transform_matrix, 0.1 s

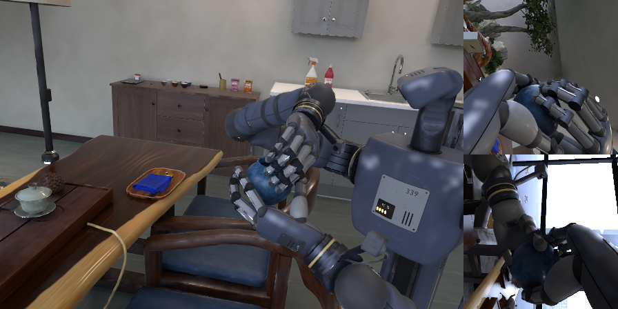R 576 -38 1121, 76 -19 -62, 40 89 21, 73, tips 16 5 125, 21 93 126, 4 92 126, -13 88 122, -28 89 109. L 575 -39 1125, -41 -76 51, -88 47 0, 96, tips 15 10 124, 21 -103 125, 4 -103 125, -12 -102 122, -28 -102 104. Camera 980 335 1352, -61 -72 -34, -78 62 7
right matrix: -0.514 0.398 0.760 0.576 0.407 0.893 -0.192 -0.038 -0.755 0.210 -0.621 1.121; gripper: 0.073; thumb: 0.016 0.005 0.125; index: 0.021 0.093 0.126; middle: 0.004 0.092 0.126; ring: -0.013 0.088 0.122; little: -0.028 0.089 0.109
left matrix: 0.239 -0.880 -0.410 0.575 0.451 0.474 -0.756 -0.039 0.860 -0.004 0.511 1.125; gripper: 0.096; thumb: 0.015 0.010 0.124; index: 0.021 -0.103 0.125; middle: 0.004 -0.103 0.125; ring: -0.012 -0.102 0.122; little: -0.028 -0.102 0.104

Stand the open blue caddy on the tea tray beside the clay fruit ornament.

right matrix: -0.508 0.404 0.761 0.572 0.405 0.891 -0.203 -0.044 -0.760 0.205 -0.616 1.125; gripper: 0.058; thumb: 0.017 0.042 0.119; index: 0.020 0.071 0.126; middle: 0.004 0.079 0.125; ring: -0.013 0.089 0.122
left matrix: 0.239 -0.880 -0.410 0.578 0.451 0.474 -0.756 -0.032 0.860 -0.004 0.510 1.125; index: 0.021 -0.102 0.126; ring: -0.012 -0.104 0.122; little: -0.028 -0.103 0.103
